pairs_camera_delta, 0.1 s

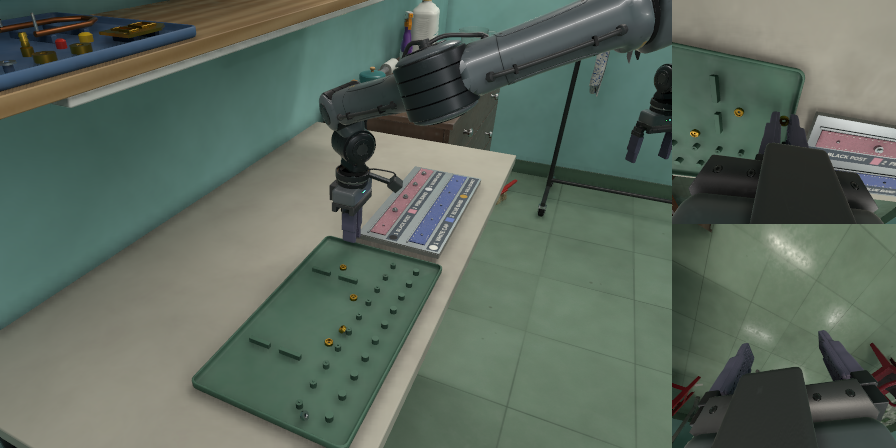R 843 -186 1354, 1 85 52, 97 -12 19, 94. L 34 20 1079, 0 85 52, 44 -47 76, 14. Base. Camera 627, -1 -85 -52

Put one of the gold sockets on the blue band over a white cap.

R: position x=+1 y=-1 z=+0 | L: position x=+32 y=-22 z=+25 rotation rx=+0.0 ry=+0.1 rz=-0.1 grip=-6
